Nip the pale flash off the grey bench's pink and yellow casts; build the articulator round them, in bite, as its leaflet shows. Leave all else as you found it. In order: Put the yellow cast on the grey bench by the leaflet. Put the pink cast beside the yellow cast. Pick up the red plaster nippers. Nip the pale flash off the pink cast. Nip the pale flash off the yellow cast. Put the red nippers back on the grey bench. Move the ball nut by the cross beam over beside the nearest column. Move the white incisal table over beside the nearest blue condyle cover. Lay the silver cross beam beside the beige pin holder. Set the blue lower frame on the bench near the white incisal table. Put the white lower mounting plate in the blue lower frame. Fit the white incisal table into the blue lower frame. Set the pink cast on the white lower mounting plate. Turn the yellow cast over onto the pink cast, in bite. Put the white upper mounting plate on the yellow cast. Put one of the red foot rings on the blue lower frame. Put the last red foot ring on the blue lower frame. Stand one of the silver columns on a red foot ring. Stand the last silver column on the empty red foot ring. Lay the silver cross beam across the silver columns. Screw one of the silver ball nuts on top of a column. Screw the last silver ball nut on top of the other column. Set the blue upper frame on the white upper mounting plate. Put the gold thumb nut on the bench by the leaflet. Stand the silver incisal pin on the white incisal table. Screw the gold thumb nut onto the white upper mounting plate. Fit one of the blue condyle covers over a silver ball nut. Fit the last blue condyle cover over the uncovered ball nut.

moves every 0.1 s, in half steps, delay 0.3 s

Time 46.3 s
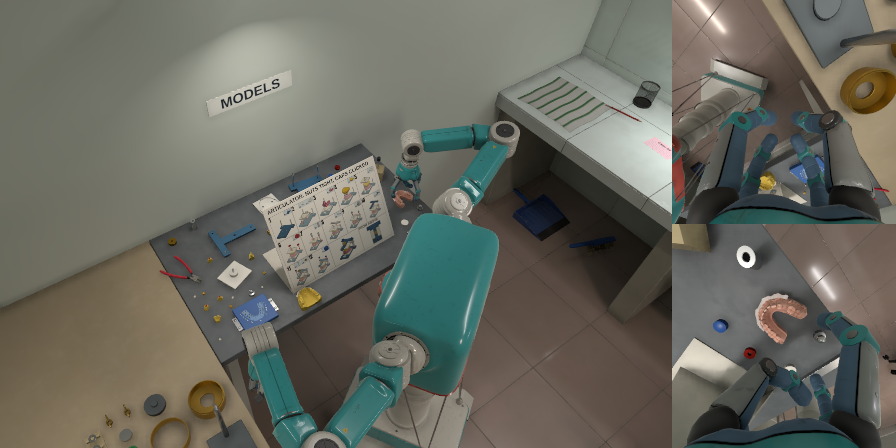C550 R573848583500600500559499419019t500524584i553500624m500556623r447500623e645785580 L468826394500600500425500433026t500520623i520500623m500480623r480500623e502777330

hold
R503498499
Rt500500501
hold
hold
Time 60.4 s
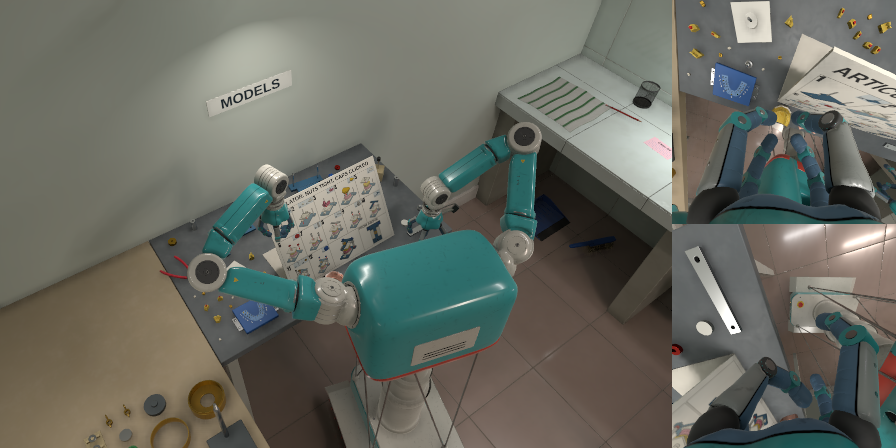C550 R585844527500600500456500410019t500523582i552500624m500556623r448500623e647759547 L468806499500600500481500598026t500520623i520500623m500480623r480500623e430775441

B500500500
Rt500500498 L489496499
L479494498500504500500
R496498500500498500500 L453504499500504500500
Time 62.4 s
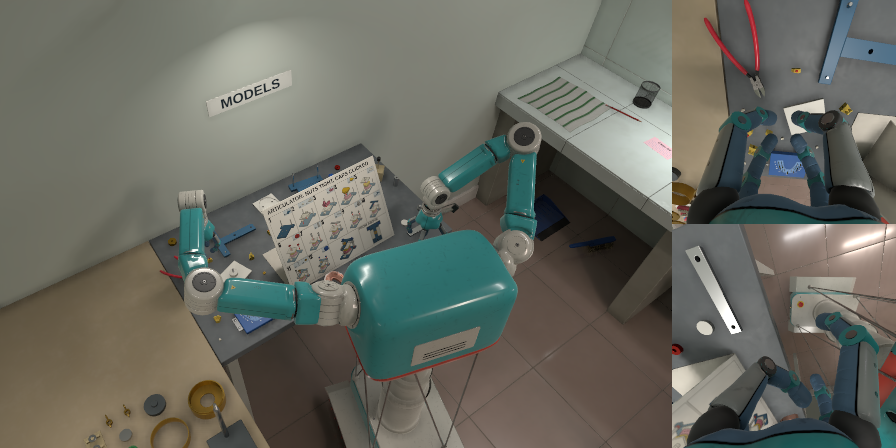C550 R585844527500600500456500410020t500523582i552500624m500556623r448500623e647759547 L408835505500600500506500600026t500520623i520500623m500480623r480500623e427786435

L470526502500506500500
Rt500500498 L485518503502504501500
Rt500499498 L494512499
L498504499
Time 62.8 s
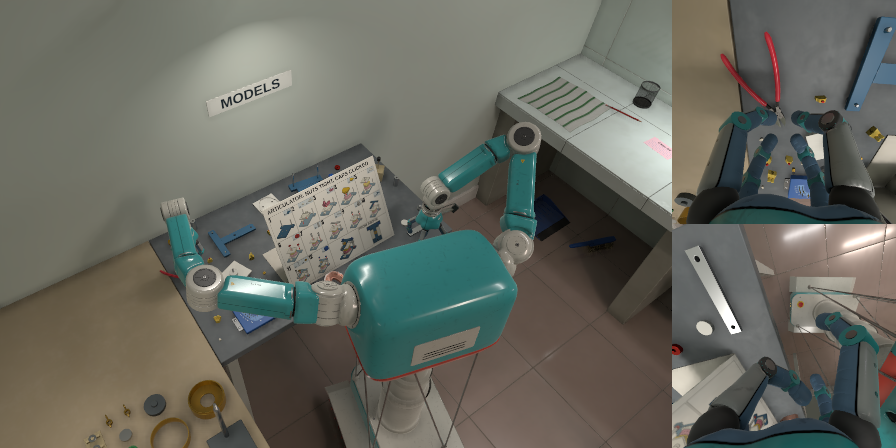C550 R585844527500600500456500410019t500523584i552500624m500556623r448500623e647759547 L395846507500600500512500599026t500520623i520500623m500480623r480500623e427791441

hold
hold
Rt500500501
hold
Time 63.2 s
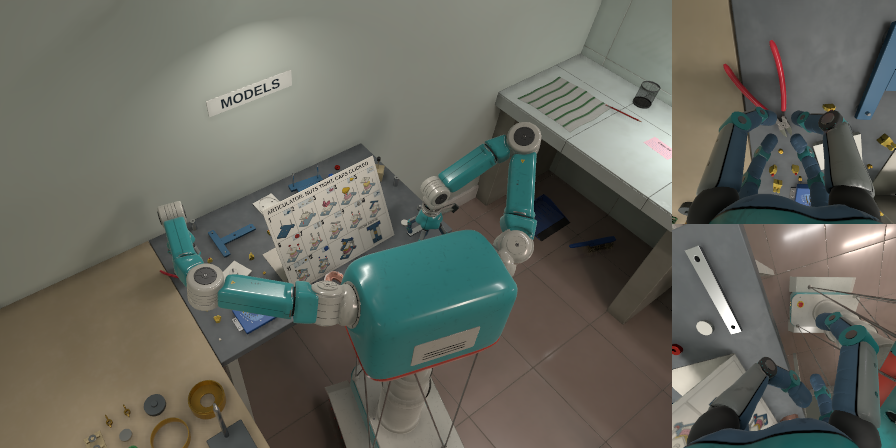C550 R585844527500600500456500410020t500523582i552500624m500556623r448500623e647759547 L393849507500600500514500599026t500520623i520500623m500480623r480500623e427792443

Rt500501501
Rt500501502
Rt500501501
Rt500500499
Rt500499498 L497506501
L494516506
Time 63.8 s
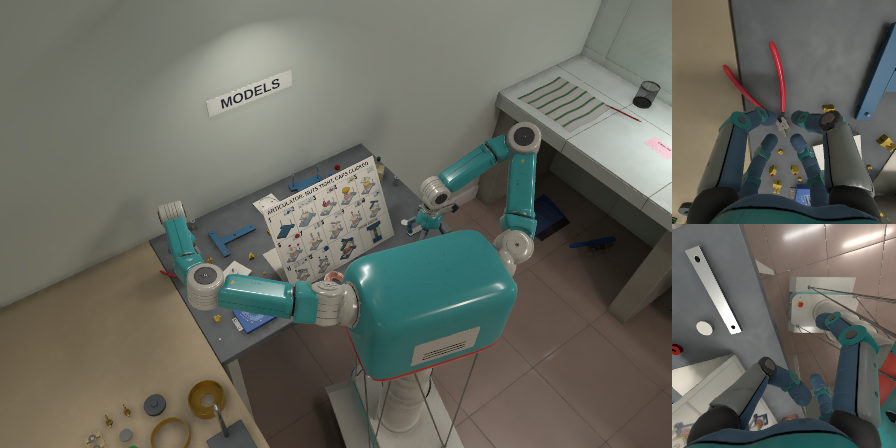C550 R585844527500600500456500410019t500523584i552500624m500556623r448500623e647759547 L393849507500600500514500599026t500520623i520500623m500480623r480500623e427792443

L493528508
L491534509
L493538508
Rt500501501 L495540504
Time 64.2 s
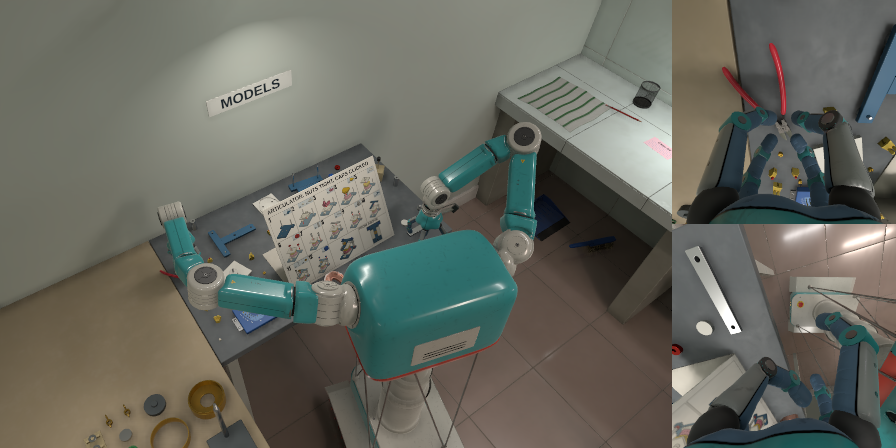C550 R585844527500600500456500410020t500523583i552500624m500556623r448500623e647759547 L392851508500600500514500599026t500520623i520500623m500480623r480500623e427793444

L497534501
Rt500501502 L498526499
Rt500500501 L501520498
Rt500499499 L501512498
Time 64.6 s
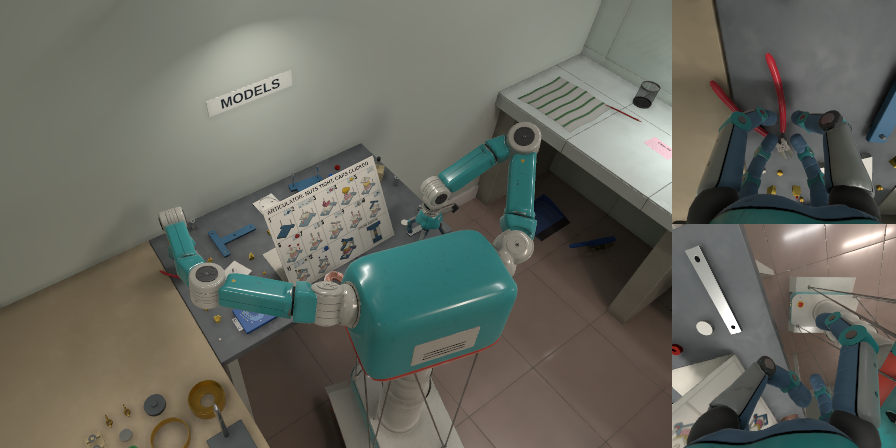C550 R585844527500600500456500410020t500523583i552500624m500556623r448500623e647759547 L391860510500600500514500599026t500520623i520500623m500480623r480500623e427798447

Rt500499498 L500504500
hold
L501504498
hold
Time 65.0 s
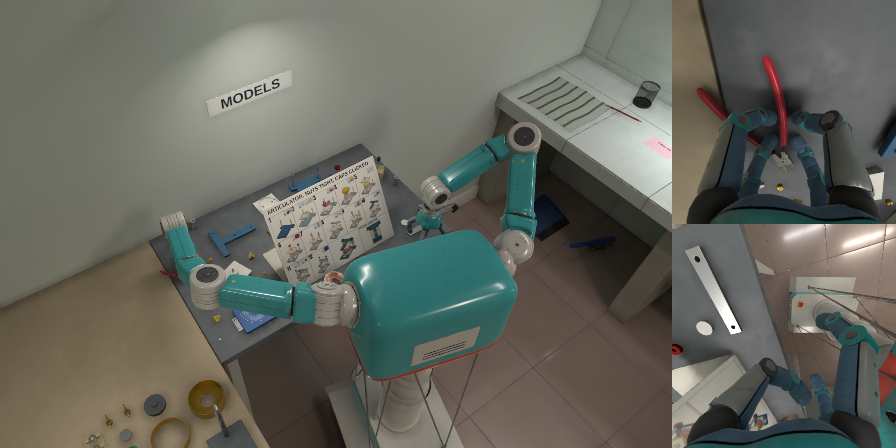C550 R585844527500600500456500410019t500523584i552500624m500556623r448500623e647759547 L391864510500600500514500599026t500520623i520500623m500480623r480500623e427800447

Lt500499501i499500501m500501501r500500501
Rt500500501 Lt500496500i496500500m500504500r504500500
Lt500495500
Rt500501502 Lt500495500i495500500m500505500r505500500
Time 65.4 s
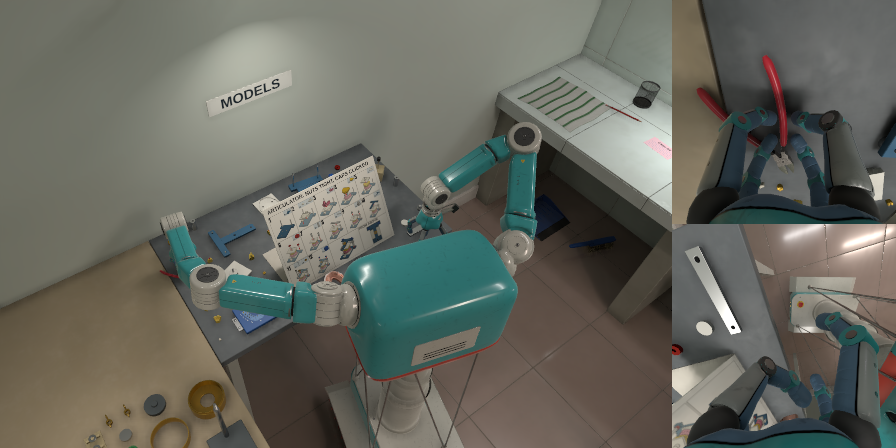C550 R585844527500600500456500410020t500523583i552500624m500556623r448500623e647759547 L391864510500600501514499599026t500520623i520500623m500480623r480500623e426800447

Rt500501501 Lt500495500i495500500m500505500r504500500
Rt500500499 Lt500495500i495500500m500505500r504500500
Rt500499498 Lt500495500i501500500m500505500r505500500
Lt500500499i501500500m500503500r505500500
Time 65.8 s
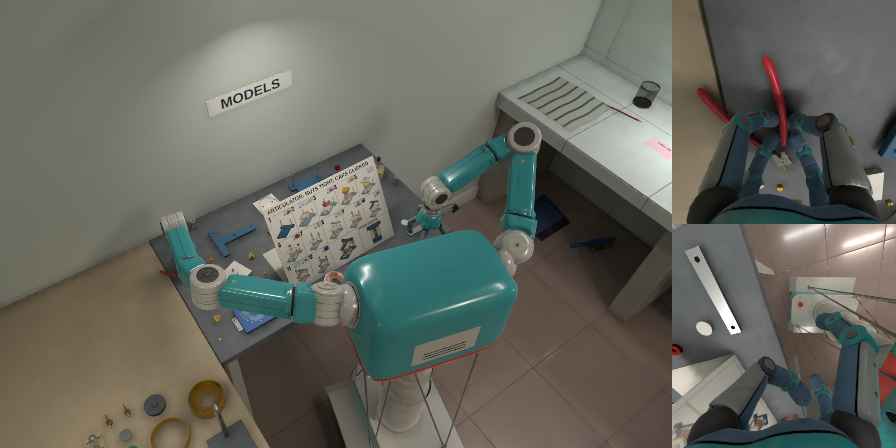C550 R585844527500600500456500410020t500523584i552500624m500556623r448500623e647759547 L391864510500600501514499599019t500516623i516500623m500483623r484500623e426800447

Lm500500499r505500500
Lt500494497i492500496m500508496r507500496
Rt500501501 Lt500486494i481500490m500518490r517500490
Lt500481489i473500483m500527482r525500482
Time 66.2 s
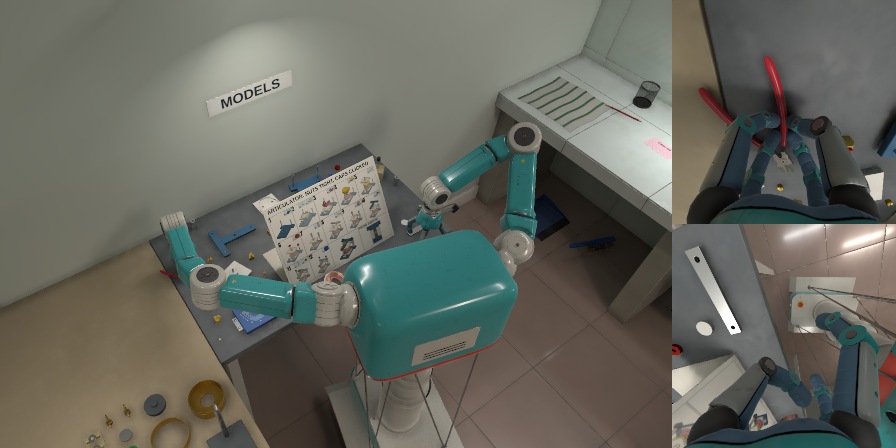C550 R585844527500600500456500410020t500523583i552500624m500556623r448500623e647759547 L391864510500600501514499599012t500512624i515500623m500487624r488500624e426800447

Rt500501501 Lt500484491i479500487m500525484r523500484
Rt500500502 Lt500490494i484500491m500518489r516500489
Rt500500501 Lr516500490
Rt500499499
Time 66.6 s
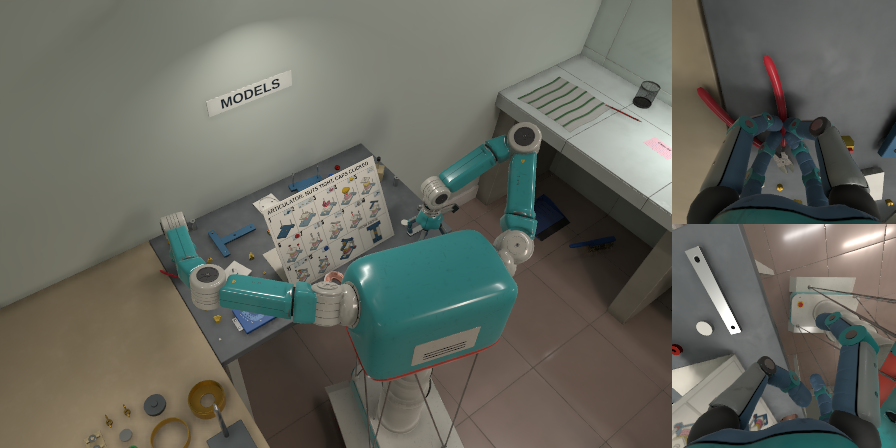C550 R585844527500600500456500410020t500523583i552500624m500556623r448500623e647759547 L391864510500600501514499599005t500508622i511500622m500489622r491500622e427800447

Rt500500498 Lt500494497i489500494m500514493r512500493
Lt500498499i495500498m499507497r506500497
Rt500500499 L500492500
L500474500
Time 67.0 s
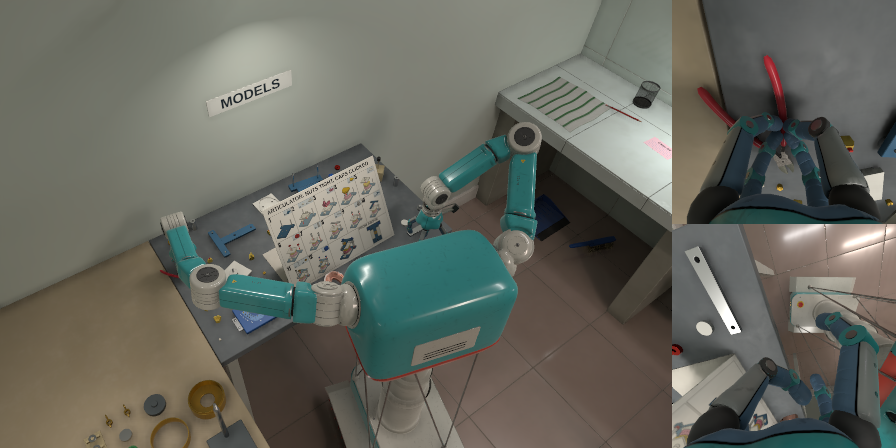C550 R585844527500600500456500410020t500523584i552500624m500556623r448500623e647759547 L391864510500600501514499599005t500508621i511500622m500489622r491500622e426800447

Rt500500501 L500444500t500496498i495499497m499508496
L504418497i493500496
L520410497t500495498i492500496m500509495r508500496
Rt500500502 L539412499t500494497i491500495m500511494r509500495
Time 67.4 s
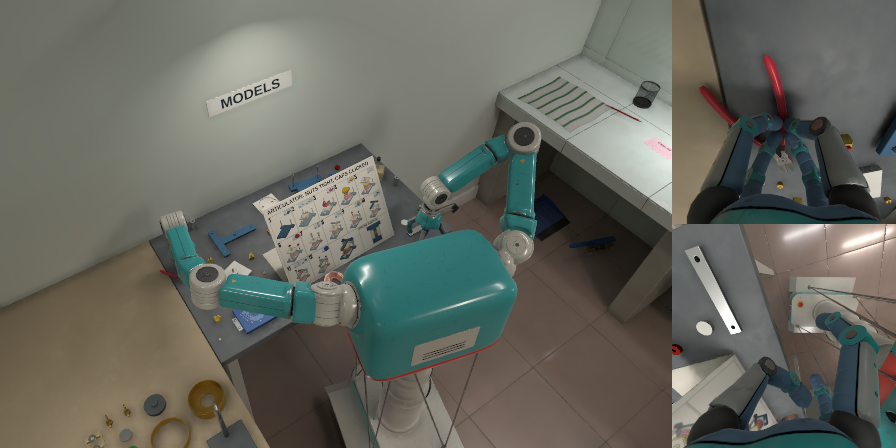C550 R585845527500600500456500410020t500523582i552500624m500556623r448500623e647759547 L391862510500600500514500599007t500509622i512500622m500489623r491500622e427799447

Rt500500501 L563422497i489500494m500512494r510500494
Rt500500499 L583432497t500493496i488500493m500513492r511500493
Rt500500498 L592440497t500492496i487500493m500515492r513500493
L594446498t500491495i486500491m500516490r514500491
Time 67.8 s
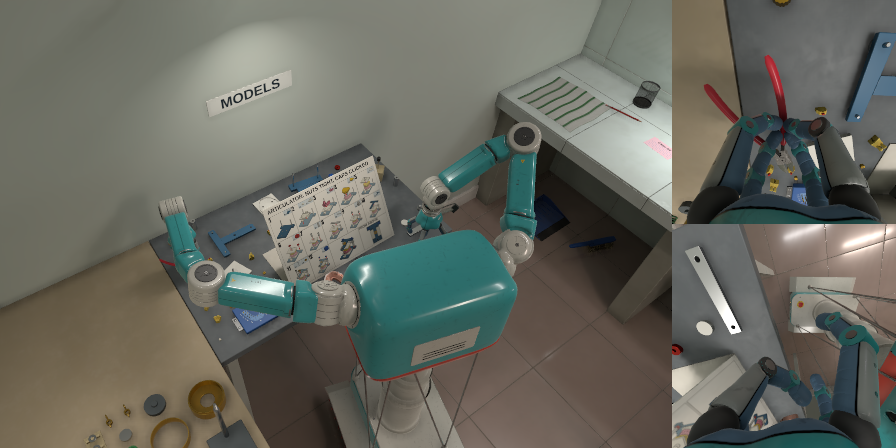C550 R585844527500600500456500410020t500523584i552500624m500556623r448500623e647759547 L395845510500600500514500599006t500508622i512500622m500489623r491500622e427792444

L587454499i484500491m500517490r515500491
L576462498t500490494i483500490m500518489r516500490
L560470498t500489494i482500489m500519488r517500489
Rt500500501 L542476498t500488493i481500488m500520487r519500488
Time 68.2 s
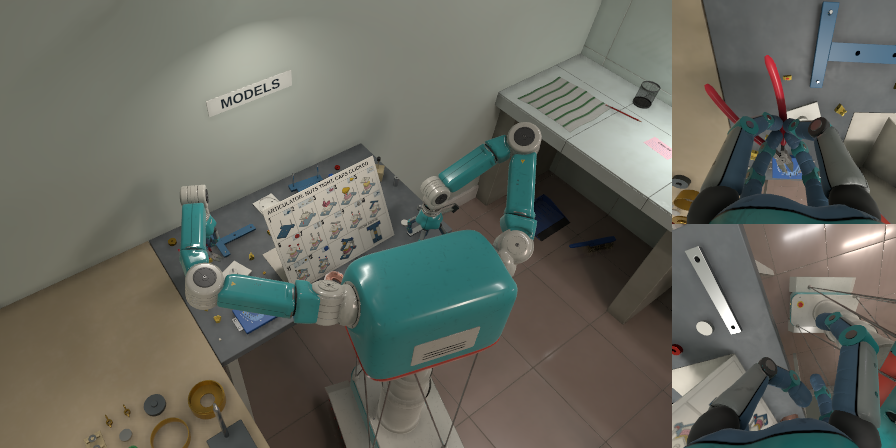C550 R585844527500600500456500410019t500523583i552500624m500556623r448500623e647759547 L414832510500600500514500599005t500508622i511500622m500489623r491500622e427786438

L528484499t500487492i480500487m500521486r520500487
Rt500500502 L517490498i479500486m500523485r521500486
Rt500500501 L508494498t500486491i478500485m500524484r522500485
Rt500500499 Lt500485490i477500484m500525483r523500484
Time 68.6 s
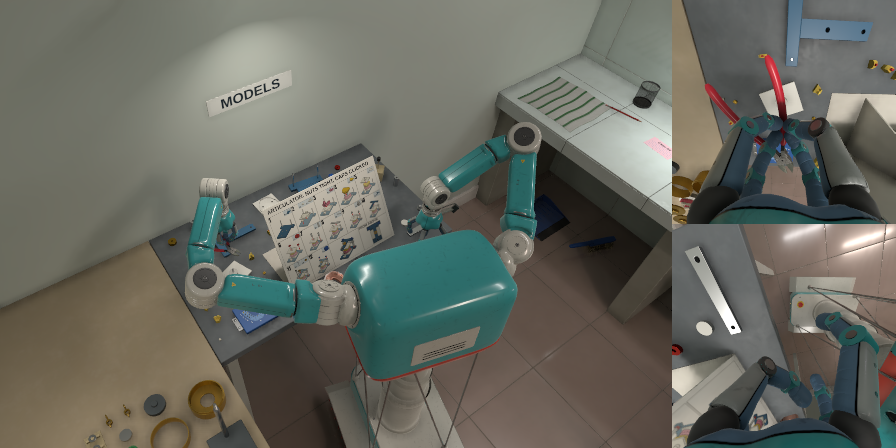C550 R585844527500600500456500410019t500523583i552500624m500556623r448500623e647759547 L427826510500600500514500599005t500508622i511500622m500489623r491500622e428783437

Rt500500498 Li476500482m500526481r524500482
Lt500484488i475500481r525500481
hold
B494500507
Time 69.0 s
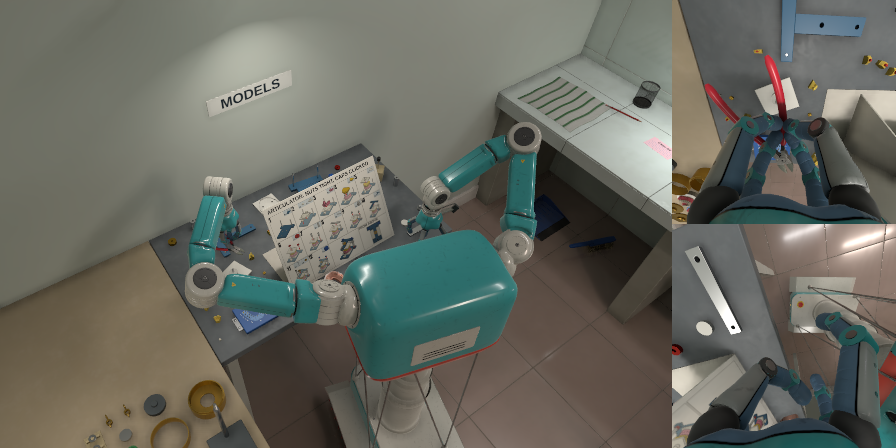C550 R585844527500600500456500410019t500523584i552500624m500556623r448500623e647759547 L429825510500600500514500599005t500508622i511500622m500489623r491500622e428783437

Rt500500501 B482500522
B469499541
Rt500500502 L502492488 B459499554
R500496496 L501494494500498500500 B455501560
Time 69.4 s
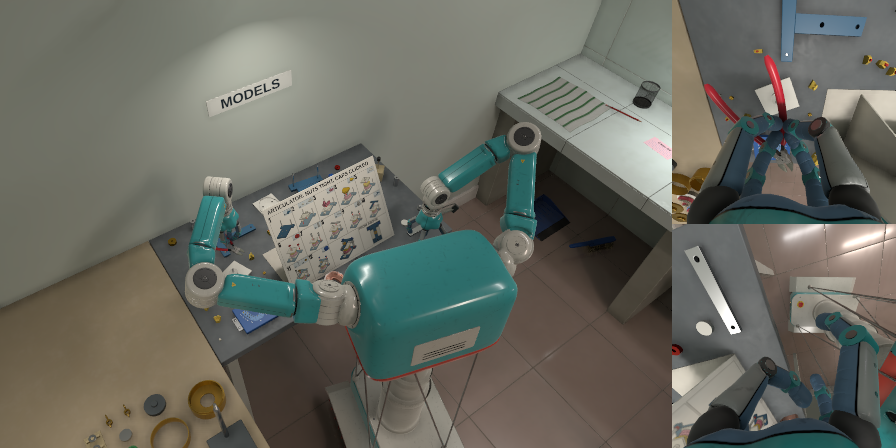C550 R585845527500600500457500410019t500523582i552500624m500556623r448500623e647759546 L429825509500600500514500599005t500508621i511500622m500489623r491500622e428783436

B458502560
R498500504t500500498 B467503557
B480504545
hold
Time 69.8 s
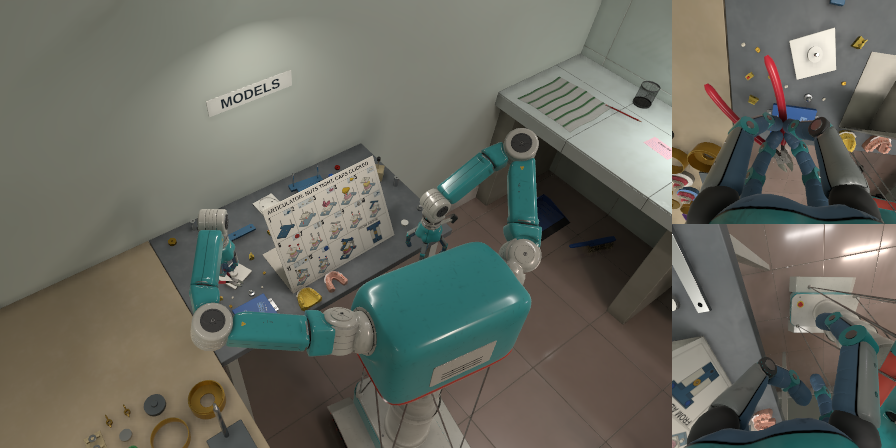C550 R583844512500600500467500406019t500523585i552500624m500556623r448500623e643759539 L431824476500600500502500600005t500508621i511500622m500489623r491500622e438783404

R498500504
R501498503 L502498505
R506496497t500500501
hold
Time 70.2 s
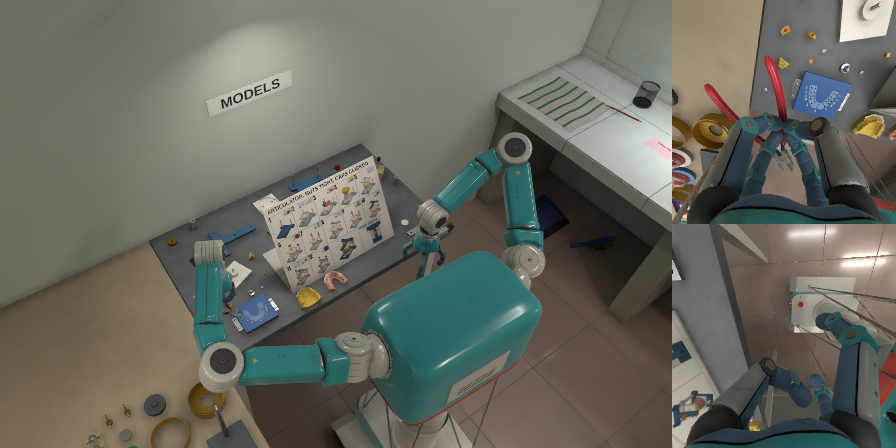C550 R580844503500600500477500403019t500523583i552500624m500556623r448500623e636759537 L431824452500600500491500600005t500508621i511500622m500489623r491500622e446783382

Rt500500502
hold
hold
Rt500500498
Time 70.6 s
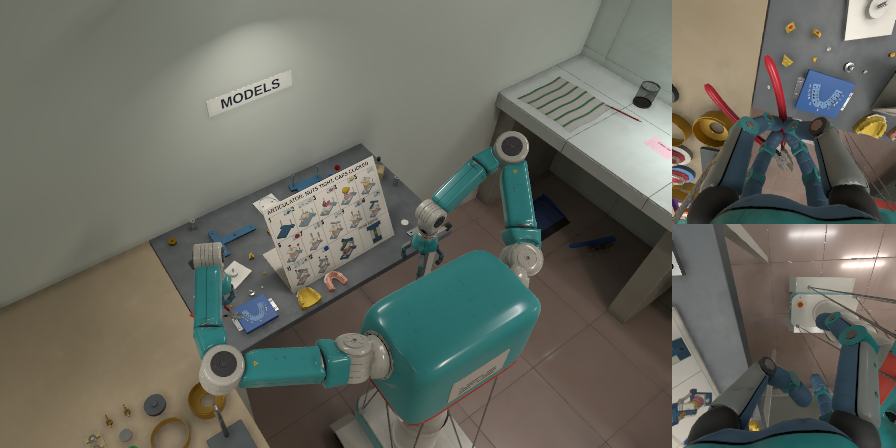C550 R579844503500600500478500403019t500523583i552500624m500556623r448500623e635759537 L431824451500600500491500600005t500508621i511500622m500489623r491500622e446783381

hold
R495494497500502504500t500480526i493500499m500492500r508500500 L507496504501496498500 B500500500
R487484495500504509500t500454540i490500499m500488500r511500500 L521496511501486494500
R475474491499508515500i489500500m500488500r512500500 L539496521499476488500
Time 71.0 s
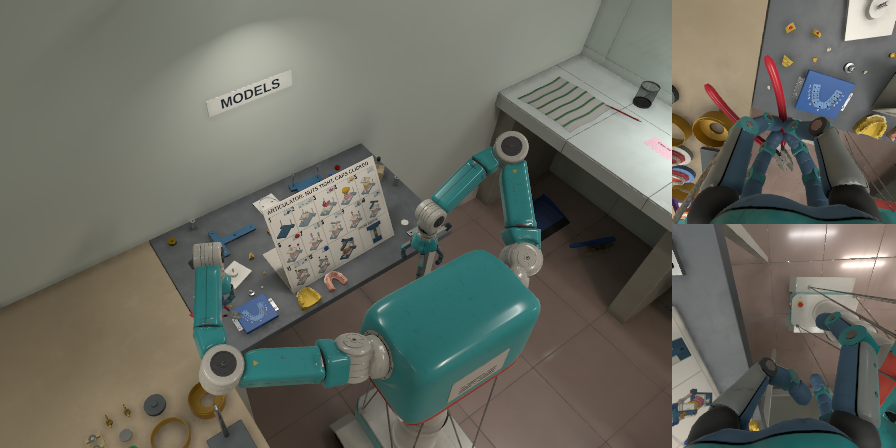C550 R579844504500600500478500403019t500523584i552500624m500556623r448500623e635759537 L431824452500600500491500600005t500508621i511500622m500489623r491500622e446783381

R462464486497512523500i488500500m500488500r512500500 L554496531499466486500
R452456483496514529500t500480505i488500500m500488500r512500500 L567496541499458481500
R447450480493516535500t500465501i488500500m500488500r512500500 L576496548496454478500
R444448481492516536500t500472500i488500500m500488500r513500500 L580494550495450475500
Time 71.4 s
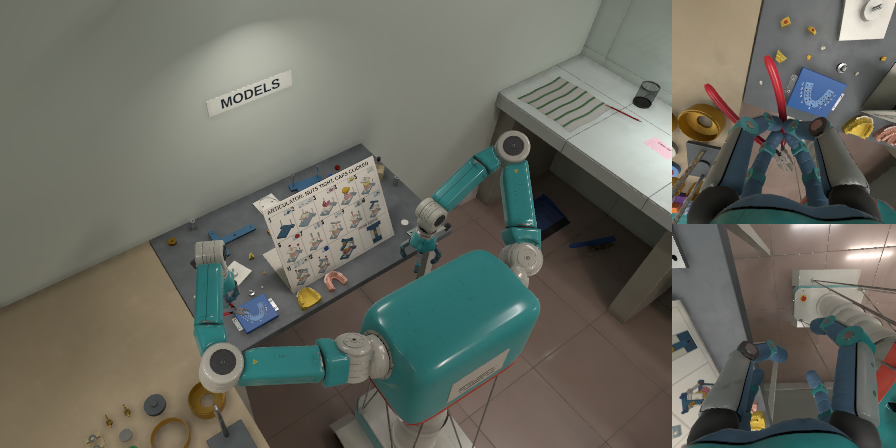C550 R576842503494600499474498403045t500488619i543500623m500546623r458500623e636758537 L436824454505600500481501598005t500508621i511500622m500489623r491500622e445784383

R443448483490516535500t500490498i489500500m500488500r506500500e507486490 L580494550493448476500
R441448482490516535500t500508499i495500500m500490500r506500500 L581496548489448474500
R442448480490516535500t500511500i496500500m500495500 L581496548487450473500
R442448480488516535500t500512500m500496500 L580496550485452474500
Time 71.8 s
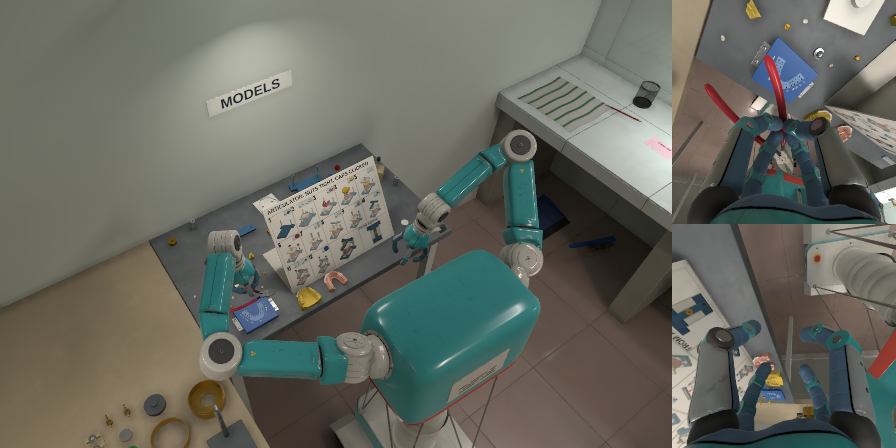C550 R564832499470595496466486407067t500453624i530500623m500533623r471500624e639756536 L452824464521598502450509586005t500508621i511500622m500489623r491500622e444786392

R442448480486514535500t500513500 L580496550482452474500
R446452482486512534500t500513500 L581496548480452473500e503504545
R453458486488512530500t500504499i496500499m500496499r503500499 L581496548478454472500
R461464488489510524500t500508496i486500494m500486494r514500494 L580496550476454473500
